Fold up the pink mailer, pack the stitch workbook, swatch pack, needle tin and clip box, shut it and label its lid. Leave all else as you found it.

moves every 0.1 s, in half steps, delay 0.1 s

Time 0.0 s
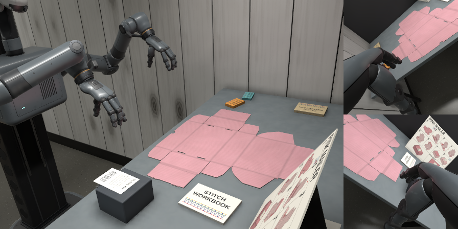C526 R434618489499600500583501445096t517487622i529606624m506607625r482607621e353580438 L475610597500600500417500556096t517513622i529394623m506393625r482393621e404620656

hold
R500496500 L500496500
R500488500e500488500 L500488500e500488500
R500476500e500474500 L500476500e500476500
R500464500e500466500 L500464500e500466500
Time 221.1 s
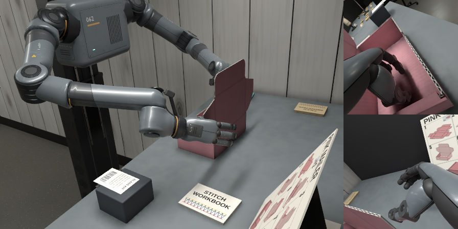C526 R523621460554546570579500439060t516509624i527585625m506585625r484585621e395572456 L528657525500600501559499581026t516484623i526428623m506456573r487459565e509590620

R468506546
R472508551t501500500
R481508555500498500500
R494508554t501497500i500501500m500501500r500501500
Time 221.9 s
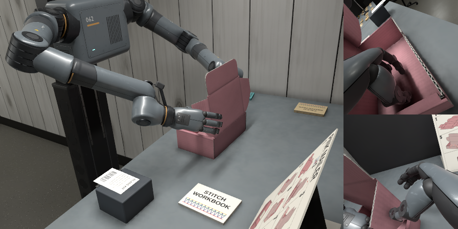C526 R517622481554546570579500439058t517510623i527584625m506584625r484584621e402549452 L528657525500600501559499581026t516485623i526428623m506456573r487459565e509590620

R521500519t500504500i500499500m500499500r500497500
R518500513t500511500i500496500m500498500
Rt501517498i499493499m500496499
Rt502518498i499491499m500495499
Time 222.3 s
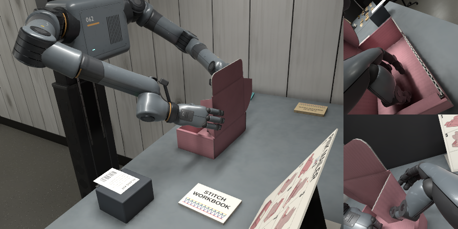C526 R520621484554547570579500439045t517518623i526579625m506581625r484581621e406547453 L528657525500600501559499581026t516485623i526428623m506456573r487459565e509590620

Rt500494500i500501500m500499500
Rt500487501
Rt500483501i500505500
Rt500489500i500502500m500501500
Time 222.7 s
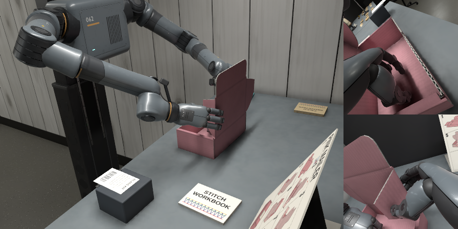C526 R520621484554547570579500439048t516515623i526579625m506580624r484581621e406547453 L528657525500600501559499581026t516485623i526428623m506456573r487459565e509590620

Rm500501500
R509504501t501503500i500499500m500499500r500497500
R513504506t501512500i500496500m500498500
R518502510t501517499i499493499m500496499r500495500
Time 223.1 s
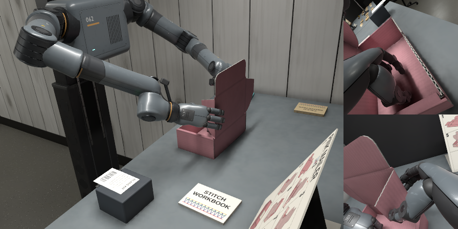C526 R521621485554547570579500439052t516511623i527579625m506579624r485579621e407547453 L528657525500600501559499581026t516485623i526428623m506456573r487459565e509590620

R519502508t501521498i499491499m500495499
R518504505t501515498r500495500
R518504505t501508499
R517502504t501507499i499491499m500495500r500495500
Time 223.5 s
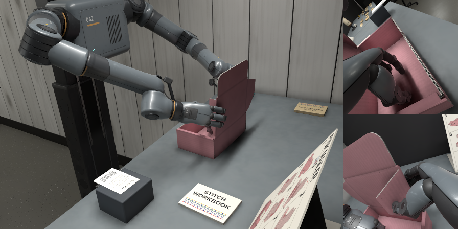C526 R523621486554547570579500439031t517526622i526573624m506575623r485574621e410546454 L528657525500600501559499581026t516485623i526428623m506456573r487459565e509590620

R518502503t501505499r501494500
R518502503t501503500i500495500
R517504504t501505499m500498500
R515504503t501502500
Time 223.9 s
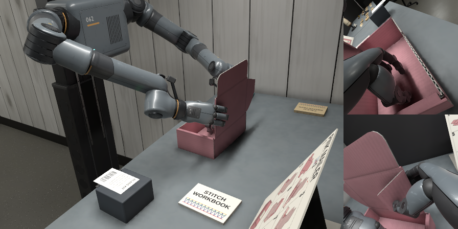C526 R526621487554547570579500439024t516528622i525568624m506570624r486568621e413546455 L528657525500600501559499581026t516485623i526428623m506456573r487459565e509590620

R513504499t501503499
R513504499t501505499i500499500
R513506499t501503499
Rt501504499
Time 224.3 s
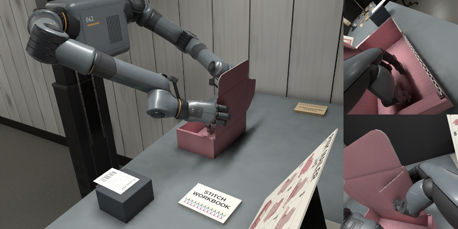C526 R527621487554547570579500439021t517531621i525567624m506570624r486568621e414546455 L528657525500600501559499581026t516485623i526428623m506456573r487459565e509590620

R510506500t501498501i500502500m500501500
R510504500t501501501i500498500m500497500r500496500
R508504499t500500501i500498500
Rt501504500i500497500
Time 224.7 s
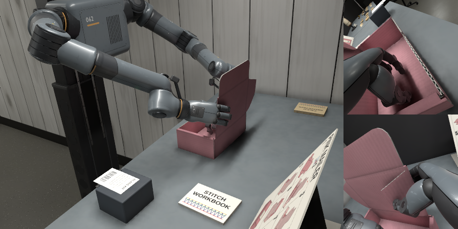C526 R528621488554547570579500439019t517531622i525566624m506568624r486565621e415547456 L528657525500600501559499581026t516485623i526428623m506456573r487459565e509590620

R507506497t500502500i500499500
Rt500503500i500498500m500498501r500499500
R505504496i500498500r500497500
R503504495t500503499i500497499m500497500
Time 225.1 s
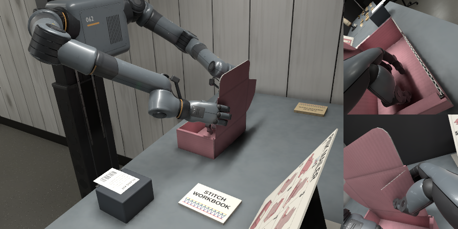C526 R528621488554547570579500439017t517532623i525565624m506566624r486563621e415547456 L528657525500600501559499581026t516485623i526428623m506456573r487459565e509590620

R502504494t500504499i500496499m500497499r500496500
R499504492
R495504489t500503500i500498500m500499500
R494504491t500502500i500499500r500499500
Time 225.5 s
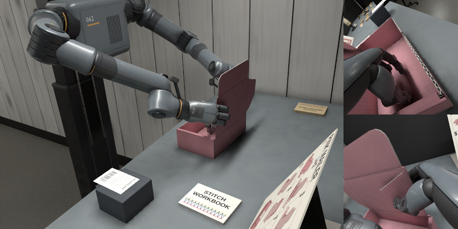C526 R527621487554547570579500439014t517533622i525563624m506563624r486561622e413547455 L528657525500600501559499581026t516484623i526428623m506456573r487459565e509590620

R496502492t500499500i500501500m500501500r500501500
R494502488
R491504481t500499500i500502500m500502500r500501499
R485504472t500502499i500499500m500499500r500499499
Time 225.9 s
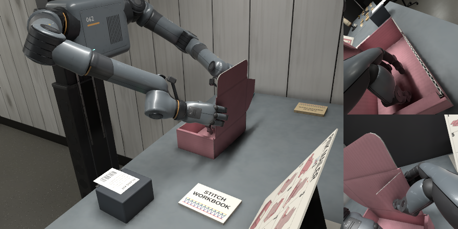C526 R525621485554547570579500439018t517530623i525565624m506564624r486563622e410547454 L528657525500600501559499581026t516484623i526428623m506456573r487459565e509590620

R479504463t500501499i500500499m500501500r500500499
R475504453t500498499i500504500m500504500r500504500
R475502448t500492500i501508500m500507500r499511500
R479502453t500492501i501507501m500507501
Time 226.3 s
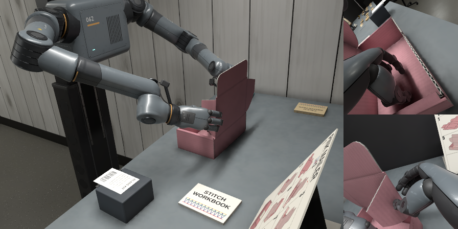C526 R519621476554547570579500439024t517528622i526568624m506568624r486567621e400552452 L528657525500600501559499581026t516484623i526428623m506456573r487459565e509590620

R489504468t500494501
R495504479t500497501
R501504488
hold
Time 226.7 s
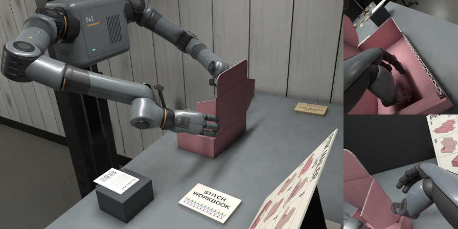C526 R516621471554547570579500439034t517522623i526572624m506572625r485573621e394556452 L528657525500600501559499581026t516485623i526428623m506456573r487459565e509590620

Rt500499500
hold
R504504498499498502500t500495500i500504500m500505500r500504500
R501504498496494502500t500490500i501510500m500511500r499510500
R496506495490488503500t500490500i501510500r499510500
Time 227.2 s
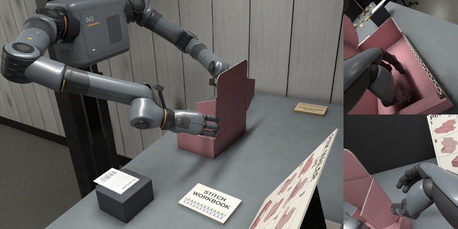C526 R516621471552548570581500441042t516517624i526576625m506577625r485577621e393558452 L528657525500600501559499581026t516484623i526428623m506456573r487459565e509590620

R489508492485482507500m500507500
R482508487480476508500
R482506487480474508500i500501500
R482508490479472509500
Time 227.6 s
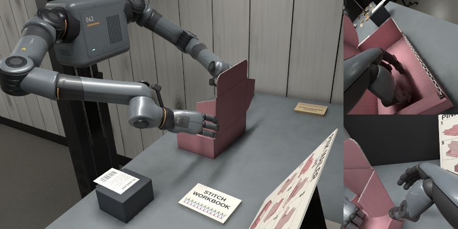C526 R511622469537560571589497455056t516511623i527583624m506584625r484584621e387567454 L528657525500600501559499581026t516484623i526428623m506456573r487459565e509590620

R483508493479472509500
R482508490476470510500 L498526506t500500501i500495502r500501501
R482508490476470510500 L498518506t501501501i501494502m500500501
R482506495477472508500 L499498504t501503500i501493501r500501501
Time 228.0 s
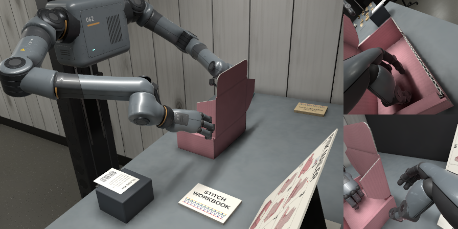C526 R506624468520572566597497474056t516510623i527583624m506584625r484584621e388567454 L528657525500600501559499581026t516484623i526428624m506456573r487460565e509590621

R478506504477474508500e505478493 L499470504i501492501m500500502r500500501
R475502519475474504500 L499438502t500503500i501494500m500500501
R471496534473476500500 L497420500i500498500
R471496545471478499500 L500420503500498500500
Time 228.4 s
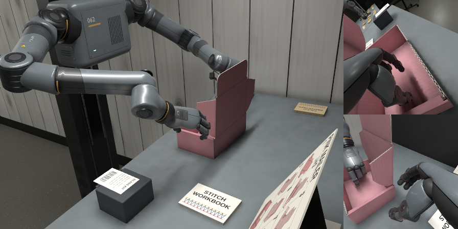C526 R500625471503585552600498496056t516510623i527583624m506584625r484584621e388562453 L528646526499600501559500581033t517488623i527420625m506456575r487460566e511588624

R471496548470478498500 L505426506502496501500
R472496551470478498500 L515438513502492504500
R472498554471478497500 L528454530503482507500
R472498554471478497500 L539468545503474510500
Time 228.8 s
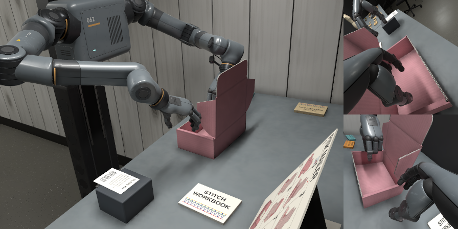C526 R493624481498595531599498513056t516510623i527583624m506584625r484584621e384557452 L531632529497600502552500585033t517488624i527420625m506456575r487460567e513583629

R472496554471478497500 L547478555505468511500
R481500555473480496500 L550484557505466511500e496480544
R499508558475480497500 L553486557505466511500e497476542
R521514564481480496500 L551488553505468511500
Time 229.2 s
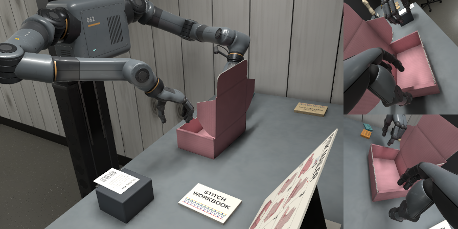C526 R489625492497599510596500529056t516510623i527583624m506584625r484584621e385557452 L542627542488599503529500596033t517488624i527420625m506456575r487460567e512578638

R545520568485480497500 L544490545503472510500
R559526569488480496500 L532492535503480507500
R567530562492478497500e587532519 L516496519502488504500
R566534549497478498500e583524524 L505498506
